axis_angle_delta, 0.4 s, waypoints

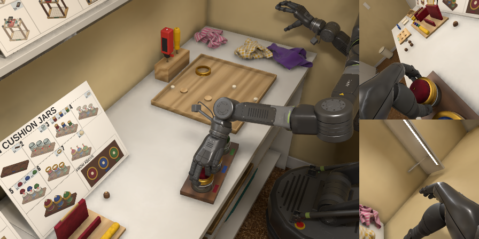R 409 -323 182, 89 -22 -41, 43 9 90, 96, tips 15 -12 123, 21 106 124, 4 106 125, -13 107 122, -28 104 102. L 385 638 70, 1 0 -100, -15 -99 0, 63, tips 18 -7 125, 23 -85 125, 6 -85 125, -10 -42 56, -22 -41 51. Base. Camera 44 1491 1025, 34 -70 -63, -90 -44 0

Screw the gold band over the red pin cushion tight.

right position: 0.1 0.1 0.0; rotation: -0.07 0.99 -0.10 0.1; thumb: 0.0 0.0 0.0; index: 0.0 0.0 0.0; ring: 0.0 0.0 0.0
left position: -0.2 -0.1 -1.1; rotation: -0.01 0.01 -1.00 28.4; gripper: 4.8; thumb: -0.1 -4.2 -0.9; index: -0.1 2.3 -0.3; middle: 0.0 2.0 -0.4; ring: 0.0 0.0 0.0; little: 0.0 -0.1 0.0
base: 0.0 0.0 0.0
